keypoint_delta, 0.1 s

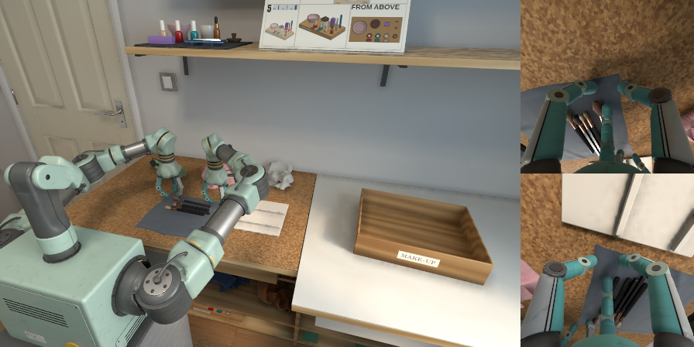R -165 642 963, 0 100 0, -49 0 -87, 35, tips 0 -26 147, 22 13 146, -22 13 146. L -364 645 1023, 0 100 0, 0 0 100, 36, tips 0 26 146, 22 -13 147, -22 -13 146. Base. Camera 666, 0 47 88, 100 -1 0

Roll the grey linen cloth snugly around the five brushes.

R501510500501501504497501497t500500500i499500500m500500500 L500507500499501505499501496t500500500i500500500m500500500 B500500500
